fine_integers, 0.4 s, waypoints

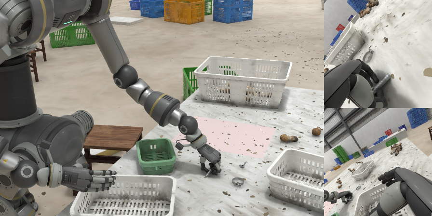R 509 -227 212, 17 92 -35, 98 -19 -2, 81, tips 13 -10 103, 18 89 104, 3 90 105, -11 90 102, -24 88 86. L 732 186 -2, 2 9 -100, -97 26 0, 6, tips 14 -26 90, 15 -52 91, 5 -36 62, -8 -34 55, -18 -32 50. Camera 1031 -1053 791, -34 86 -38, 93 35 -3
50945,-22680,21151,-16319,-13302,-11213,8060,1254,-1035,10329,1775,8899,10427,331,8962,10528,-1055,8990,10218,-2366,8784,8576,73197,18570,-229,-18728,24338,831,597,1411,-2571,9039,1490,-5222,9108,550,-3633,6224,-842,-3351,5509,-1830,-3242,4975

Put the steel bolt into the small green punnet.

50958,-22677,21160,-16319,-13302,-11214,8060,1252,-1034,10330,1776,8898,10428,330,8961,10529,-1056,8989,10218,-2367,8783,8577,73165,18561,-313,-18730,24345,851,0,1467,-2971,9043,1564,-4501,9198,549,-3639,6223,-844,-3356,5490,-1814,-3242,4971
